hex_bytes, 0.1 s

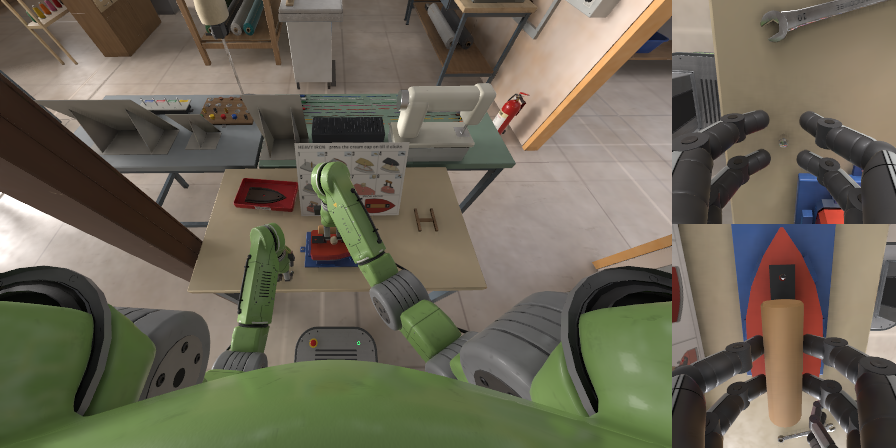R -9 661 357, 1 100 0, 3 0 -100, 23, tips 18 -20 146, 18 20 146, -18 19 146, -18 -20 146. L -181 788 260, 0 100 0, -3 0 100, 23, tips 18 20 146, 18 -20 146, -18 -19 146, -18 19 146. Base. Head 0 60. Camera 827, 0 87 50, 100 0 0

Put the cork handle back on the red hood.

8077FF80C800800800EFA8008008008008008008008008008008008008057FD7FE800800800D08800800800800800800800800800800800800800800800800800
